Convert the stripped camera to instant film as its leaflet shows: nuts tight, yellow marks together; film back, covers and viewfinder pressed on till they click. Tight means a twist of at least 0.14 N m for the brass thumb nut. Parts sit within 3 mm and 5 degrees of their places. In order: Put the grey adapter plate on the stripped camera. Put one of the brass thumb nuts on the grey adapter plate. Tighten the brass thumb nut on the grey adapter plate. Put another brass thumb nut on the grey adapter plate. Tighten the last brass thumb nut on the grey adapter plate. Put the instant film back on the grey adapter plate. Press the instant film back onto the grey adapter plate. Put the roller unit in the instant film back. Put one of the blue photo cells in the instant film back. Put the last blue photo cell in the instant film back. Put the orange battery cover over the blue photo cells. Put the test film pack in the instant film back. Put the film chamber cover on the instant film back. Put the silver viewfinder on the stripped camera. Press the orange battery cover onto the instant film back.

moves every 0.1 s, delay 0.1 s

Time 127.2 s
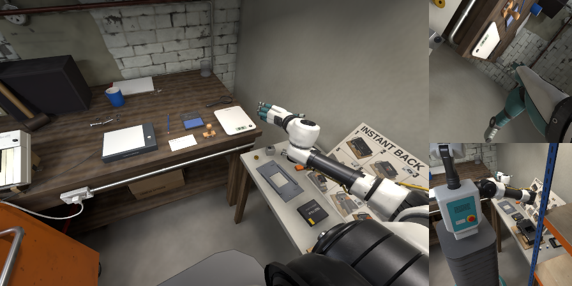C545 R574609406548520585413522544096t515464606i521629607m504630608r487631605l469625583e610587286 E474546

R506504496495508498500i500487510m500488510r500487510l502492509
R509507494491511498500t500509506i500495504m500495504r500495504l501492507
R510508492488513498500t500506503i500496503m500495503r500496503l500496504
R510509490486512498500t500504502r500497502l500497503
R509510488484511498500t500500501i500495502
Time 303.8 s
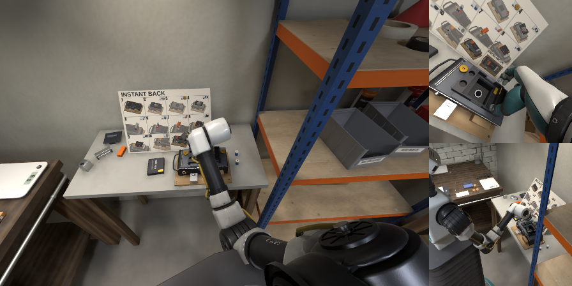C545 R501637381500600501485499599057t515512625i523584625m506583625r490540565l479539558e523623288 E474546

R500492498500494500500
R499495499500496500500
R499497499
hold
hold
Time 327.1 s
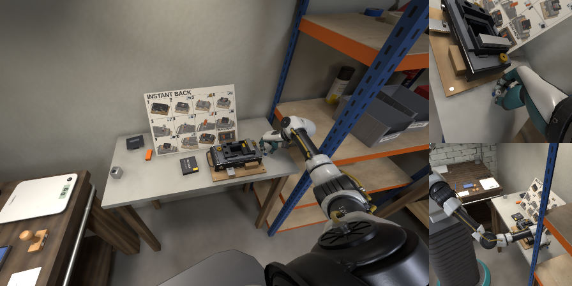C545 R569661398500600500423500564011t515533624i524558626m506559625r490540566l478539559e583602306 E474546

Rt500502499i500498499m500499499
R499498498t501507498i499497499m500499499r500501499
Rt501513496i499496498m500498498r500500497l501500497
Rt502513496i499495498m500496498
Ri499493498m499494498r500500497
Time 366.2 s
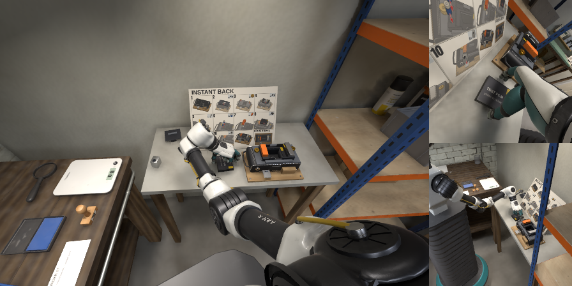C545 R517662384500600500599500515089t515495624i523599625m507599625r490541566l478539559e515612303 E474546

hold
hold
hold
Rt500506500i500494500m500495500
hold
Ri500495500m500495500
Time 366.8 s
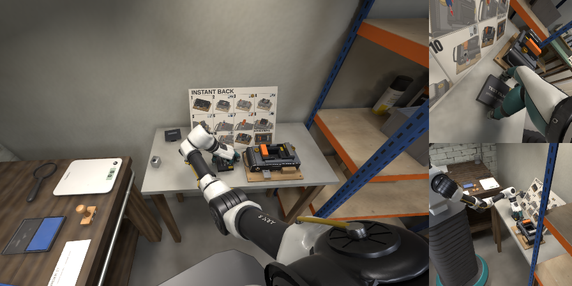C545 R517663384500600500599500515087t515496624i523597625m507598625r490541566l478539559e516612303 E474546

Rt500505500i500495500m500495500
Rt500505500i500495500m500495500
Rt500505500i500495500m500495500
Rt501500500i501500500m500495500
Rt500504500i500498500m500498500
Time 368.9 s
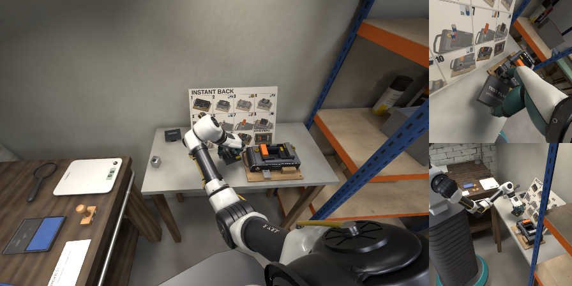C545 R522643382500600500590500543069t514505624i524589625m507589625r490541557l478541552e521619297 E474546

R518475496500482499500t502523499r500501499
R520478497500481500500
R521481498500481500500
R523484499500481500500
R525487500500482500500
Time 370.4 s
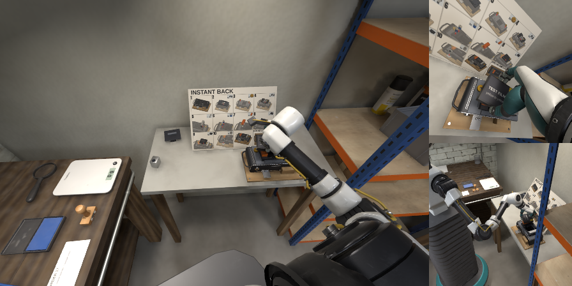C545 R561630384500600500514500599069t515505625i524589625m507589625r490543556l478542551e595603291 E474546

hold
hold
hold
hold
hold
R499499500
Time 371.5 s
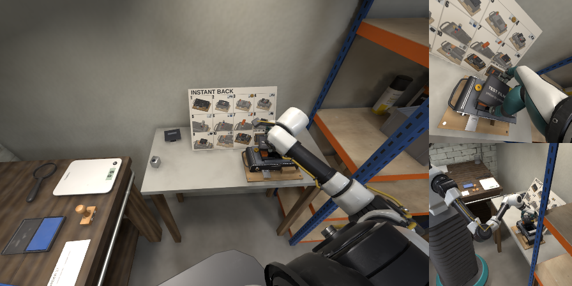C545 R563631385500600501512499599069t515505625i524589625m507589625r490543556l478542551e599600290 E474546

B498495500
Rt503523498i499488500 B494486500
B491479500
B490478499
B492483499
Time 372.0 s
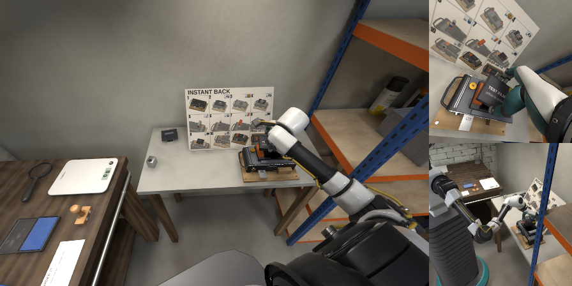C545 R564631385500600501512499599069t516505625i524589626m507589625r490543556l478542551e599600290 E474546

B496491500
hold
Rt500523498
hold
hold
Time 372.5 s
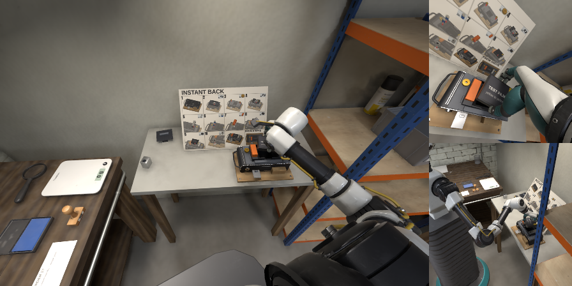C545 R562630384500600501512499599069t516505625i524589626m507589625r490543556l478542551e598601290 E474546

hold
hold
hold
hold
hold
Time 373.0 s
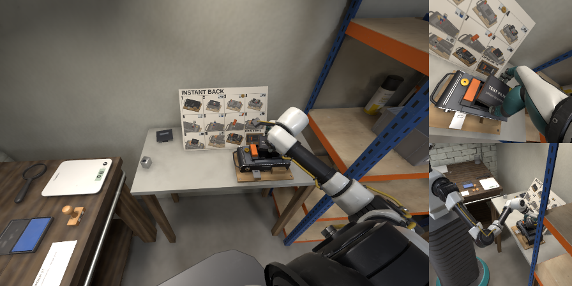C545 R562631385500600501512499599069t515505625i524589626m507589625r490543556l478542551e598600290 E474546

hold
R499499500500496500500
R499499500500491500500
R499498499500489500500
R499498499500490500500
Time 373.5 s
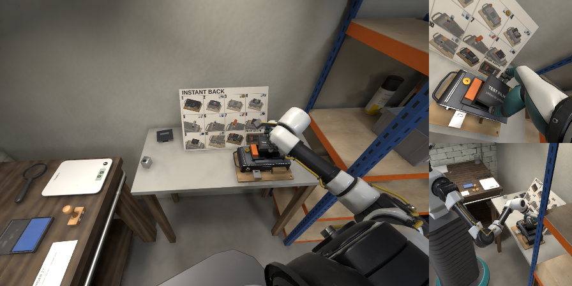C545 R562631385500600501504499600069t515505625i524589626m507589625r490543556l478542551e601598290 E474546

R498502499500493501500
R498506499499495501500
R498509499
R499509500
R499506500
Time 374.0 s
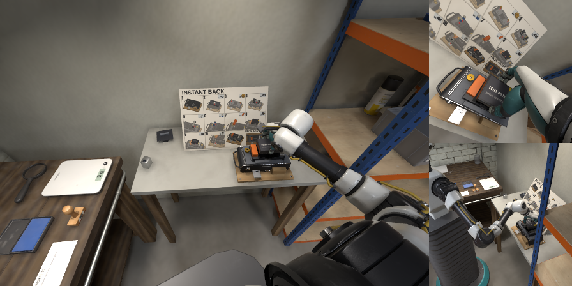C545 R562634384499600500494500600069t515505625i524589626m507589625r490543556l478542551e604594290 E474546

R499502500
hold
hold
hold
R499499499501500499500
R499500499501501498500
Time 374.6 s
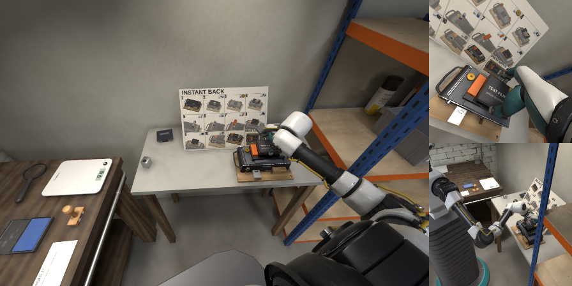C545 R562635385499600500494500600069t515505625i524589626m507589625r490543556l478542551e603596289 E474546

R499501500t500523498
R499501500
R499502500
R499504499
R499505499
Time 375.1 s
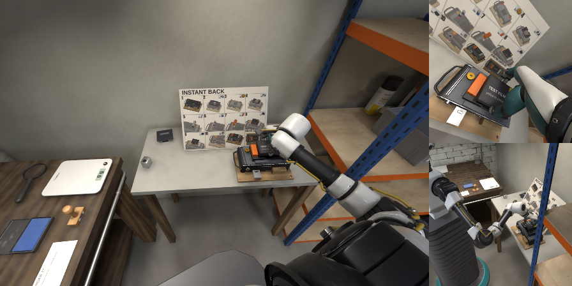C545 R562637385501600501495499600069t514505624i524589626m507589625r490543556l478542551e601598288 E474546

R499506499
R499506500
R499505500
R499503500
hold
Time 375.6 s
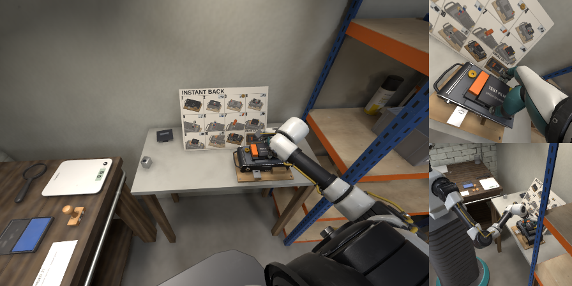C545 R562641385501600501495499600069t514505624i524589626m507589625r490543556l478542551e599602287 E474546

hold
hold
R499496499
R499492499
R499489500
R499488500
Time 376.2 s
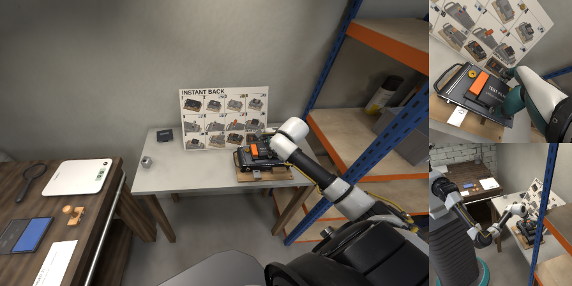C545 R562640384501600501495499600069t514505624i524589626m507589625r490543556l478542551e599601288 E474546

R499490499
R499491499
hold
R499496500
R499497500
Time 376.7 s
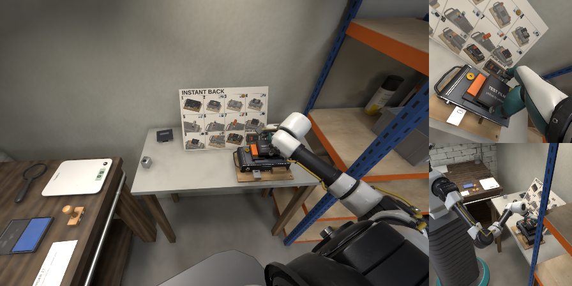C545 R562636384501600501495499600069t514505624i524589626m507589625r490543556l478542551e602597289 E474546

hold
hold
R498499499500500501500
R497500499
hold
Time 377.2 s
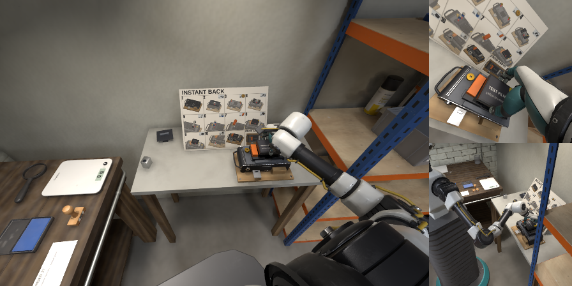C545 R562635384500600501495499600069t514505624i524589626m507589625r490543556l478542551e602597289 E474546

R499501500499501500500
R499503500
R498505500500500500500
R498505500
R499505499
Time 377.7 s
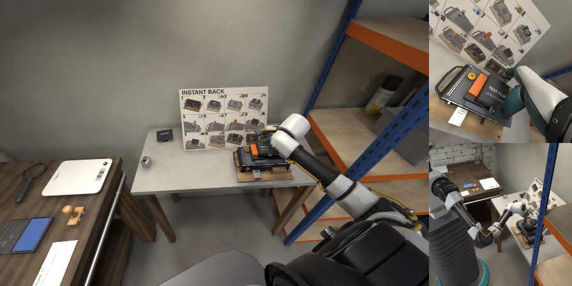C545 R562638385500600500495500600069t514505624i524589626m506589625r490543556l478542551e600599289 E474546

R499505499
R499505499
R499503500t502523499
R499501500
hold
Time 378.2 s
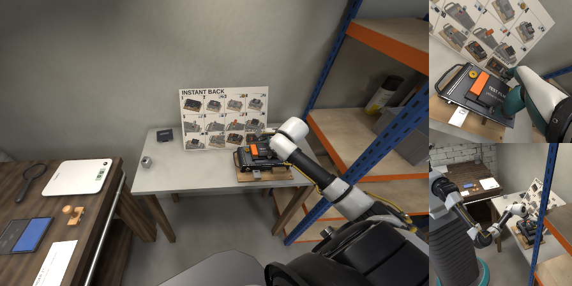C545 R562641385500600500495500600069t514505625i524589626m506589625r490543556l478542551e599602288 E474546

hold
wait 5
R498501499
R498504499
R498506500
R498507500
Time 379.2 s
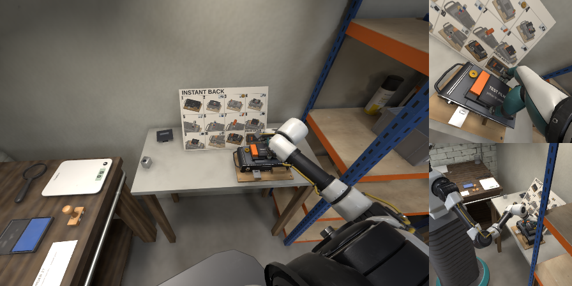C545 R562642385500600500495500600069t514505625i524589625m506589625r490543556l478542551e598603287 E474546

R498505499t503523498
R498504499
hold
R498503500
hold
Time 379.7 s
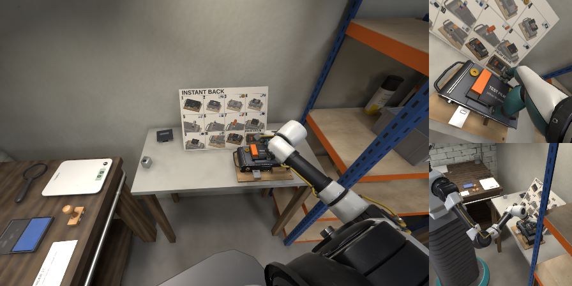C545 R562644385500600500495500600069t514505624i524589626m506589625r490543556l478542551e596605287 E474546

hold
Rt502518499i499491500m500492499
Rt501506500i500497500m500497500
Rt500499500i500501500m500501500
Rt500497500i500503500m500503500
Rt500495500i500505500m500505500
R499498500t501493500i500508500m500508500r500500503l501498502
Rt501495500m500508500r500499504l500499503
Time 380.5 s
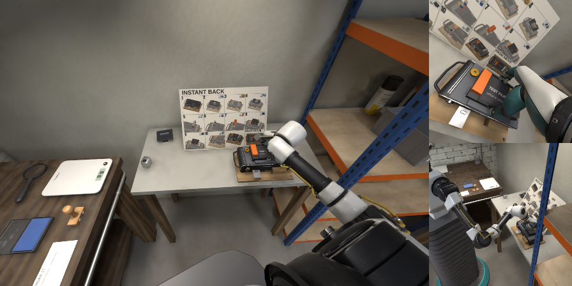C545 R562644385500600500495500600075t514501624i523592626m506591625r490543556l478542551e596605287 E474546

Rt501498500i500502500m500506500r500498507l501498506
Rm500501500r500499504l500499503
Rm500498500r500501504l501498503
R499497499r500500502l500499503
R499491499r500500502
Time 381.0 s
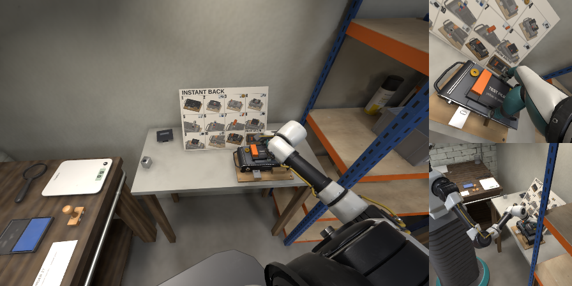C545 R562644385500600500495500600086t515497624i523597626m506598625r490541563l479539556e596605287 E474546

R499484499
R499481499r500499501
R499482499r500499501
R499486500
R499491500r500500501
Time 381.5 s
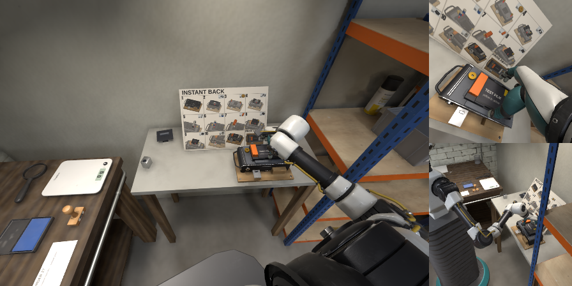C545 R562638384500600501495499600085t515497624i523596626m506597625r490540565l478539559e600600288 E474546

hold
hold
hold
R491495496t500494500i500505500m500506500
R482492493
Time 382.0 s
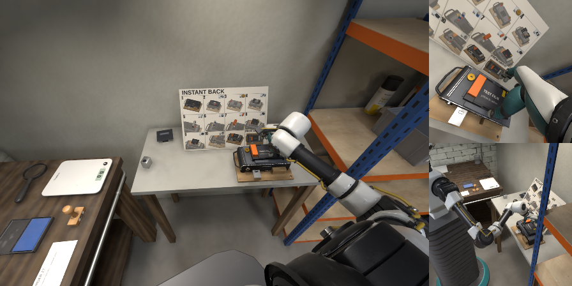C545 R562636385500600500495500600085t515497624i523596626m506597625r490540566l478539559e601598289 E474546

R471490490i500504500
R463490487i500501500
R457492484
R454497483
R455503484
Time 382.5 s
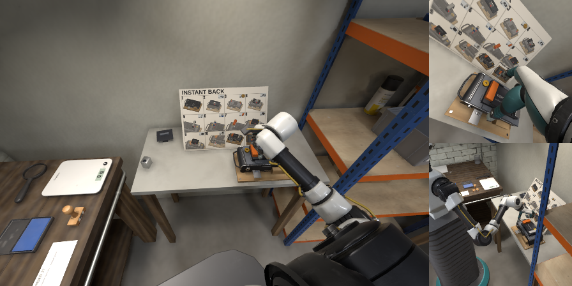C545 R547632379500600501495499600096t515491624i524602626m506602625r490540566l478539559e585613289 E474546

R460507485
R470508488
R479507492
R489504496
hold
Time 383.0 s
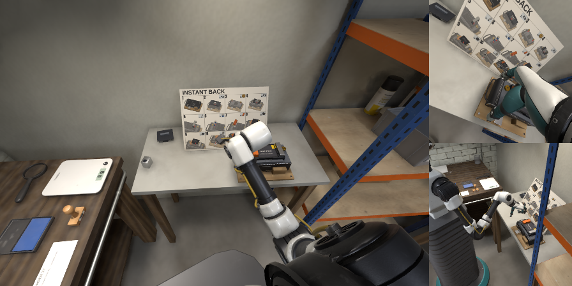C545 R530635373500600500495500600096t515491624i523602626m506602625r490540566l478539559e557627284 E474546

hold
hold
B501500501
B505500509
B514501523
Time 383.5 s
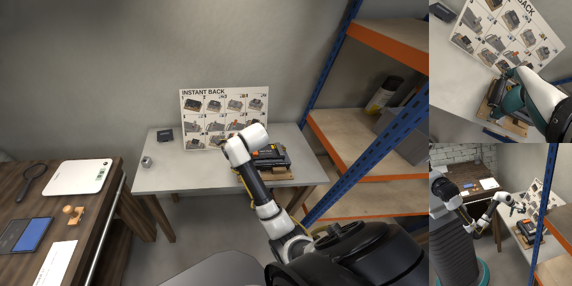C545 R529636372500600500495500600096t515491624i523602626m506602625r490540566l478539559e555627284 E474546

B524503539
B532504553
B538505564
B542505570
B541505570
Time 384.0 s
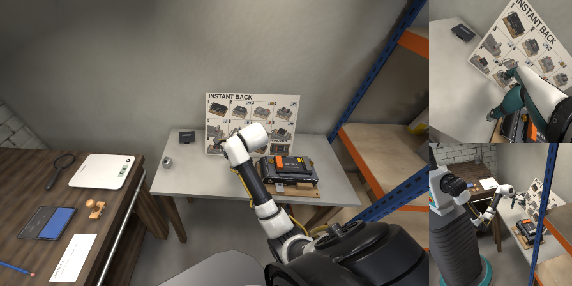C545 R528636373500600500495500600096t515491624i523602626m506602625r490540566l478539559e553627284 E474546

B539505567
B534505558
B528504547
B519502531
B509501515
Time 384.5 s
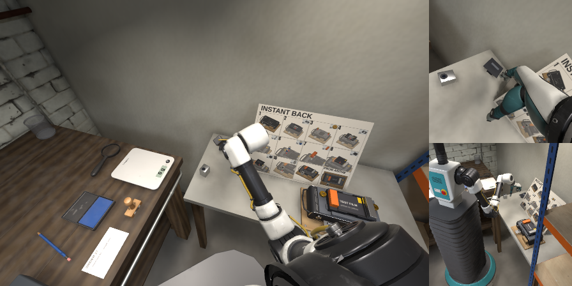C545 R529636372500600500495500600096t515491624i523602626m506602625r490540566l478539559e555627282 E474546

hold
hold
hold
hold
hold
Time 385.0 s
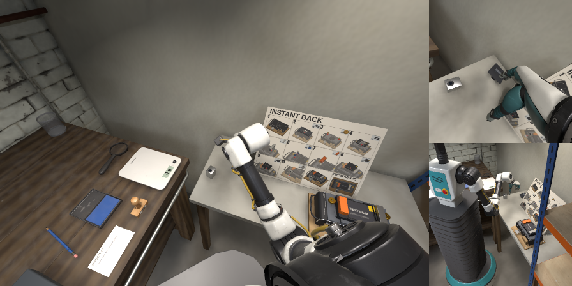C545 R529636372500600500495500600096t515491624i523602626m506602625r490540566l478539559e555627284 E474546

hold
R499498499
hold
hold
hold
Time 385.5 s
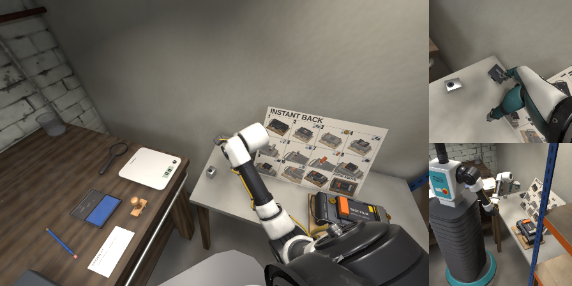C545 R529636372500600500495500600096t515491624i523602626m506602625r490540566l478539559e555627283 E474546

R500502507500501500500
R500506516500503500500
R501510526500505500500
R501514533500506500500
R502517539500506500500
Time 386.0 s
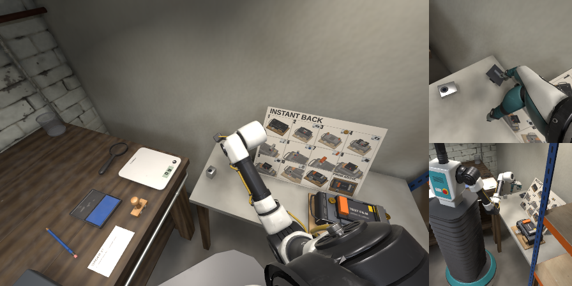C545 R529638379500600500499500600096t515491624i523602626m506602625r490540566l478539559e553626287 E474546

R502518543501507500500
R502518543501508500500
R502516539501507500500
R502512532501506499500
R501509524501504499500
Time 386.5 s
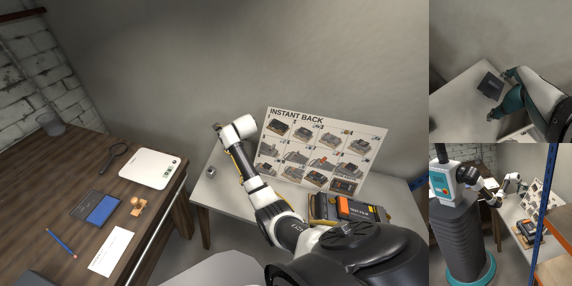C545 R531648400499600499511501599096t515491624i523602626m506602625r490540566l478539559e546620300 E474546

R500505515501503500500
R500503508501502500500
R500501504
hold
R500498500
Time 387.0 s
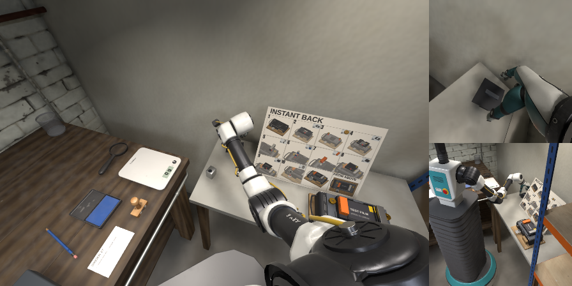C545 R531652408500600500516500599096t515491624i523602626m506602625r490540566l478539559e542616306 E474546

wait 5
R500498498
hold
hold
hold
R499508499
R499519499
